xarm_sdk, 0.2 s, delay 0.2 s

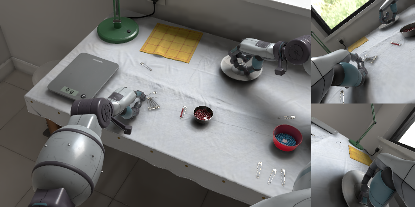R 454 -831 15, 34 -9 -94, 90 -25 35, 0, tips 24 48 133, 28 66 135, 9 55 80. L 702 -467 -11, 3 -26 -96, -9 96 -26, 0, tips 44 -95 117, 40 -136 149, 8 -50 80. Camera 283 187 877, 30 -61 -73, -89 -45 1
right.set_servo_cartesian([454.4, -831.4, 15.2, 159.5, -0.1, 74.7])
right.set_gripper_position(0)
right.move_thumb(24.1, 48.1, 132.5)
right.move_index(27.7, 66.1, 135.1)
right.move_middle(8.7, 55.3, 79.6)
left.set_servo_cartesian([701.8, -467.2, -11.0, -164.8, 0.0, -174.4])
left.set_gripper_position(0)
left.move_thumb(44.2, -95.5, 117.4)
left.move_index(40.1, -136.4, 149.2)
left.move_middle(7.5, -49.7, 80.0)

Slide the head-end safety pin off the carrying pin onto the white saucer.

right.set_servo_cartesian([456.2, -832.4, 10.3, 159.6, -0.2, 74.7])
right.move_thumb(24.7, 51.5, 131.0)
right.move_index(28.4, 63.1, 133.3)
right.move_middle(8.7, 55.3, 79.5)
left.set_servo_cartesian([702.4, -466.7, -22.8, -168.0, 0.4, -174.3])
left.move_thumb(44.6, -95.6, 117.3)
left.move_index(38.1, -122.3, 153.1)
left.move_middle(7.5, -49.7, 79.9)
